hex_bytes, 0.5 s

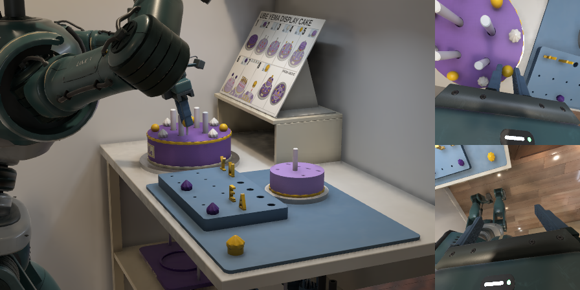R -102 182 1153, 0 100 0, 36 0 -93, 110. L -87 411 1823, 23 97 11, 39 1 -92, 23. Base. Camera 557, 0 26 97, 100 1 0

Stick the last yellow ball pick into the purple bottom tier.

8008008008008008000007B880A8CE822828807FFC800800800
